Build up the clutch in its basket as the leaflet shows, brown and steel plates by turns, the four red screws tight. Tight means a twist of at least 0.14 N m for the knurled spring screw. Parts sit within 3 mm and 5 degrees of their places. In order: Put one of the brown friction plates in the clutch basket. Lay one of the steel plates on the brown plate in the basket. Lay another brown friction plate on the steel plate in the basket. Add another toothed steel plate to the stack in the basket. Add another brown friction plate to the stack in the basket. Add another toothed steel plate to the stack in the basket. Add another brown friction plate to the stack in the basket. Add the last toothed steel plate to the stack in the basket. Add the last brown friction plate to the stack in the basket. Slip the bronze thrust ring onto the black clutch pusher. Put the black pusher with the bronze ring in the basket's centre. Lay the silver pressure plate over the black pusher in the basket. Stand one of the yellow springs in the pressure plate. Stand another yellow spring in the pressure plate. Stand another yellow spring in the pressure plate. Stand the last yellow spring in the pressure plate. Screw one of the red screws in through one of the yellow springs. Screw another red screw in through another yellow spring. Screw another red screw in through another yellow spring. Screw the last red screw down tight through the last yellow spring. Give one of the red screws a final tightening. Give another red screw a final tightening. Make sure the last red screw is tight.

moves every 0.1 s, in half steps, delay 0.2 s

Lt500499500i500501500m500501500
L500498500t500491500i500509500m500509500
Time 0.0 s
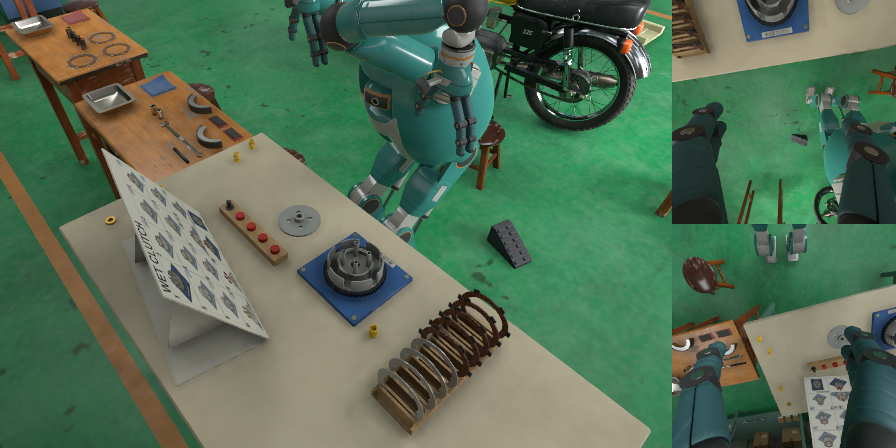C546 R484628525500600499550499413126t500425646i512574647m488574647e451604583 L555636448500600500450500587126t500575645i512426647m488426647e504605496

Lt500488500i500512500m500512500e504488509
L500496500t500489500i500511500m500511500
Lt500491500i500511500m500511500
L500500500t500493500i500511500m500511500
Lt500494500i500511500m500511500
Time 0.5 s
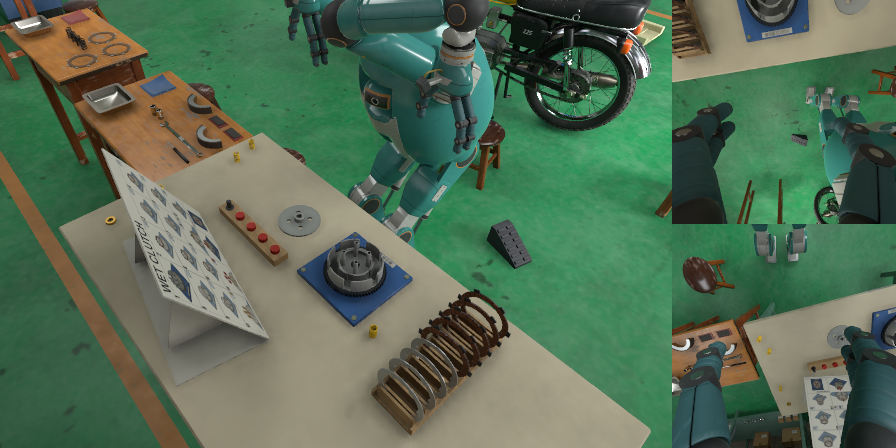C546 R484628525500600499550499413126t500425646i512574647m488574647e451603583 L555635448500600500450500587110t500564646i512437647m488437647e505603497

Lt500494500i500511500m500511500
Lt500494500i500511500m500511500
R500498500 L500498500t500493500i500511500m500511500
R503486500e500502490 L501488502t500492500i500511500m500511500e500500490
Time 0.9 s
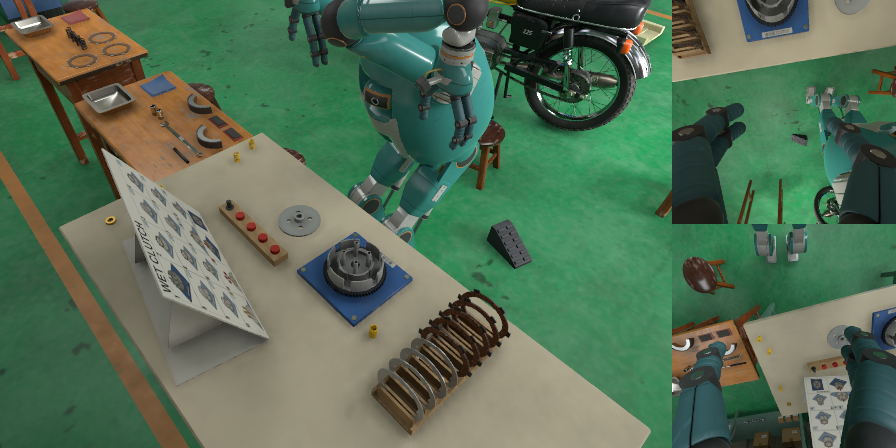C546 R484628525500600499550499413126t500425646i512574647m488574647e451603583 L555635448500600500450500587089t500556646i512450647m488450647e505603497

R504468502498500501500e504486492 L503470500498500501500t500491500i500512500m500512500e500492483
R504452502e510460500 L503454500t500491500i500512500m500512500e504480482
R504442502500500503500e516446505 L504442502500500503500t500491500i500512500m500512500e508468487
R504438502500500503500e519444506 L502440503t500491500i500513500m500513500e513464490
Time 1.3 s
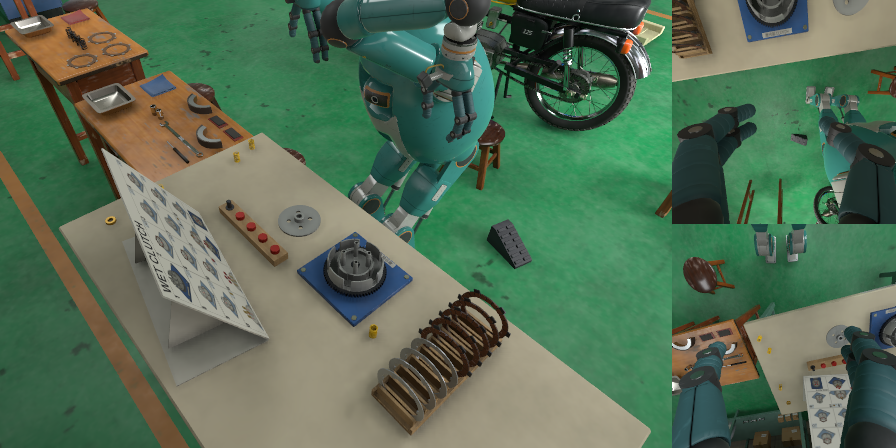C546 R484625525500600499550499413126t500425646i512574647m488574647e451602582 L556632448499600500450500587068t500547646i512463647m488463647e505603496

R503446500e519450508 L501448502t500489500i500513500m500513500e513466498
R500462500e514460509 L500462500500500500500t500488500i500512500m500512500e511474502
R494472499e513470510 L496470498t500487500i500506500m500506500e511480504
R493480498500500497500e515470514 L495478496500500497500t500487499i500504499m500504499e512482513
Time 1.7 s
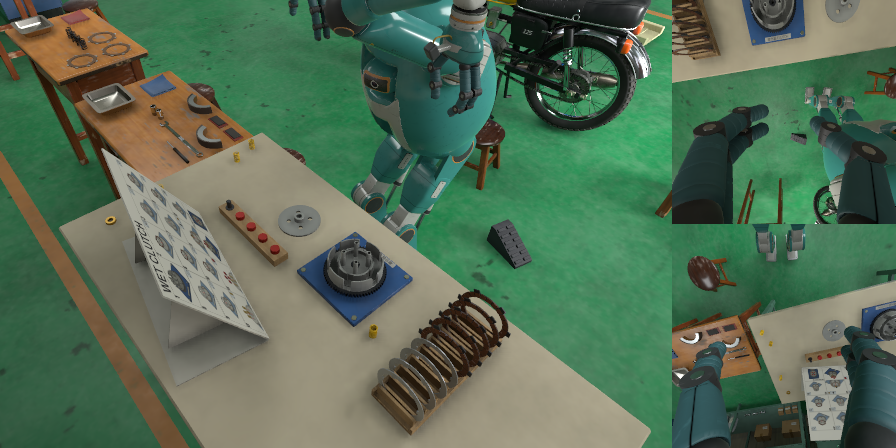C546 R485612526498600498550499413126t500425646i512574647m488574647e455590584 L556620449498600499450500587042t500536646i512477647m488477647e507595494

R492500496502500496500 L495496496502500496500t500490499e504498512
R495510496 L496506498t500493498i500508498m500508498e499504506
Lt500497500i500501500m500501500
Lt500494498i500504499m500504499
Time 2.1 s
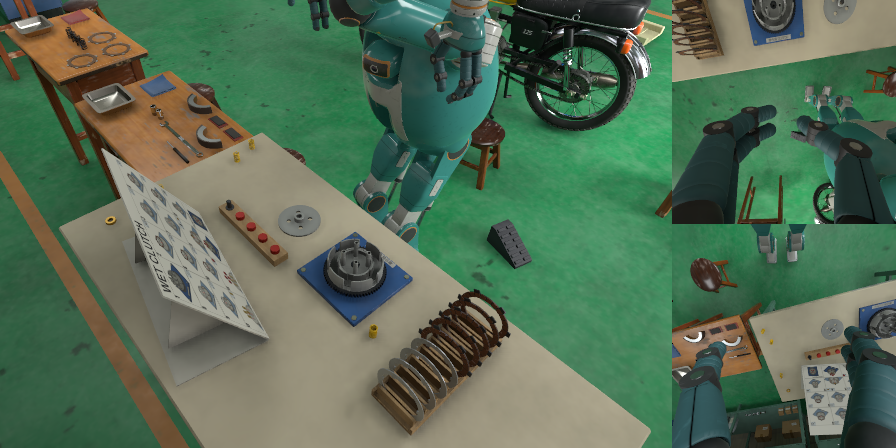C546 R484607525499600499550499413126t500425646i512574647m488574647e458584586 L556615449499600500450500587021t500522646i512484646m488484646e510592496

Lt500484494i500510496m500510496
Lt500499500i500500501m500500501
Lt500494498i500504498m500504498 B500501500
Lt500507504i500492503m500492503 B500503500
